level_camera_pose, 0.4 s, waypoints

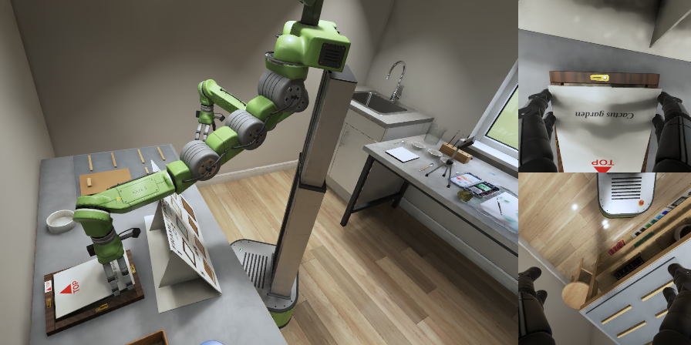R -172 704 1318, 0 100 0, -14 0 -99, 126, tips 18 -92 134, 18 92 134, -18 92 134, -18 -93 134. L -318 793 564, 10 99 6, 53 -1 -85, 126, tips 19 80 143, 18 -80 143, -18 -80 143, -18 80 143. Base. Camera 845, 8 55 83, 99 -15 0
R457676580500600500486500401126t500500500i500500500m500500500r500500500 L420698391510599506553499415126t500500500i500500500m500500500r500500500 B500500500

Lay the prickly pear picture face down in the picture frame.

L420702391508600505553500415126t500471508i500543509m500543509r500457509
